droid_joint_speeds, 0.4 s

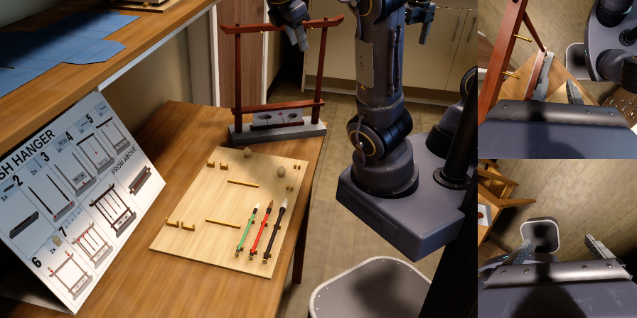R joints -1 2 7 105 -21 76 13, 369 -249 1039, 0 0 -100, 0 -100 0, 110. L joints 8 -5 7 95 6 90 84, 344 220 1136, 0 -42 -91, -99 9 -5, 35. Torso joints 471. Base. Camera -481 884 1498, 71 -42 -57, -51 -86 -1

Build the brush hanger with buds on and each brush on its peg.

[0.00, 0.00, 0.00, 0.00, 0.00, 0.00, 0.00, 0.00, 0.23, -0.14, -0.31, 0.64, -0.05, -0.50, -0.33, 0.68, 0.000, 0.000, 0.000, 0.000]
